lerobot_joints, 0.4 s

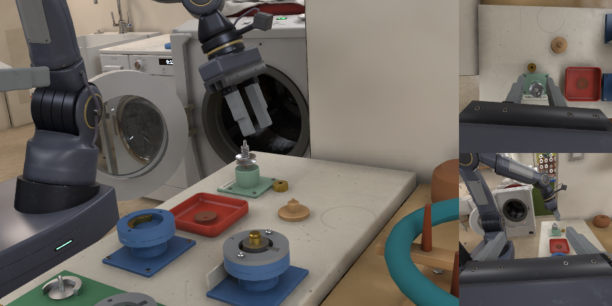R joints 13 15 5 95 55 96 68, 399 -116 274, -17 97 -15, 98 17 -3, 110. L joints -69 33 -94 109 31 46 141, 461 275 115, 39 0 -92, -1 -100 -1, 38. Torso joints 435. Camera 975 -435 368, -60 74 -32, 79 60 -8
{"right_j1.pos": 13.2, "right_j2.pos": 15.5, "right_j3.pos": 5.1, "right_j4.pos": 95.3, "right_j5.pos": 55.3, "right_j6.pos": 96.0, "right_j7.pos": 68.2, "right_grip.pos": 100, "left_j1.pos": -69.0, "left_j2.pos": 33.2, "left_j3.pos": -94.2, "left_j4.pos": 109.3, "left_j5.pos": 31.3, "left_j6.pos": 46.1, "left_j7.pos": 141.5, "left_grip.pos": 35, "t1.pos": 435.0}

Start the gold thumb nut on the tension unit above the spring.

{"right_j1.pos": 13.2, "right_j2.pos": 15.3, "right_j3.pos": 5.1, "right_j4.pos": 95.4, "right_j5.pos": 55.3, "right_j6.pos": 96.0, "right_j7.pos": 68.2, "right_grip.pos": 100, "left_j1.pos": -42.6, "left_j2.pos": 46.2, "left_j3.pos": -75.9, "left_j4.pos": 91.3, "left_j5.pos": 30.5, "left_j6.pos": 63.8, "left_j7.pos": 144.1, "left_grip.pos": 35, "t1.pos": 435.0}
